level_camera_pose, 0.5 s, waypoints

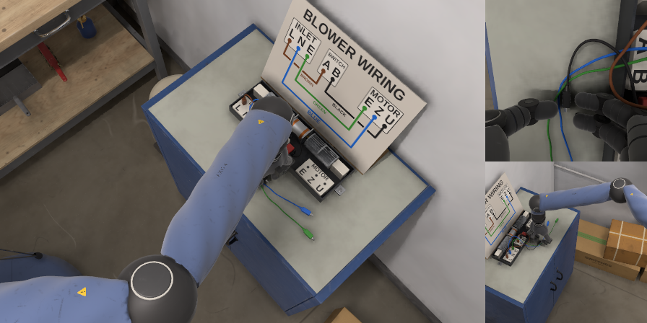R 63 1168 399, 0 100 0, 78 0 63, 20, tips 0 -22 159, 15 20 160, -15 21 160. Base. Camera 1184, 0 93 36, 100 0 0
R516792350500600500578500563020t500500500i500500500m500500500 B500500500

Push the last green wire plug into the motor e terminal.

R516795350501600500577500564020
